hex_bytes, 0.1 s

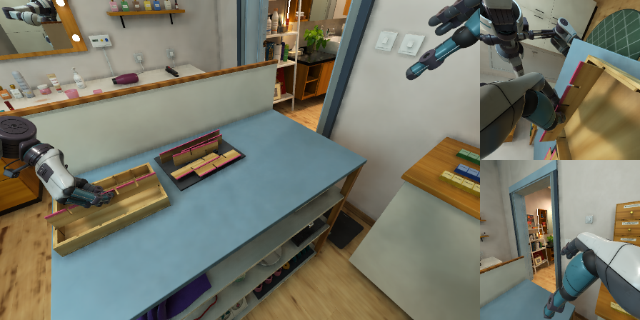R 344 71 417, -30 69 66, 57 -42 70, 119, tips 21 -14 152, 30 130 154, 6 130 155. L -398 460 395, 55 78 30, -55 7 83, 0, tips 22 -49 153, 29 -67 154, 6 -69 153. Base. Camera 1398, 0 63 77, 100 0 0

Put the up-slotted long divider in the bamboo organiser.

80080080080080080000080080080080080080080080080080B7F87FF800800800FFF800800800800800800800800800800800800
